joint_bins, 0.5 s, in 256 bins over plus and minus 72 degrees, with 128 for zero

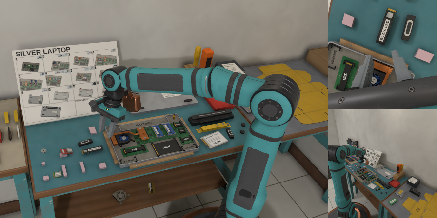R joints -32 -3 113 15 69 90, 501 337 74, -10 22 -97, 89 45 1, 35. Camera -431 733 994, 65 -45 -62, -50 -86 11

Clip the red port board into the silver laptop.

115 136 124 133 104 173 81
